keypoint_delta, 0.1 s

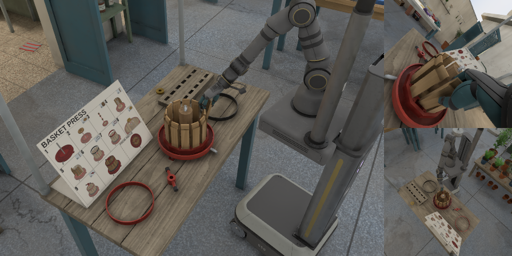R 58 950 1082, -23 97 -3, -85 -22 -48, 10, tips 13 28 105, 17 49 106, 4 50 105. Base. Camera 1108, 0 70 71, 100 0 0

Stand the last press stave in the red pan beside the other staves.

R501505499491497496508501505t501505499i500497499m500499499 B500500500
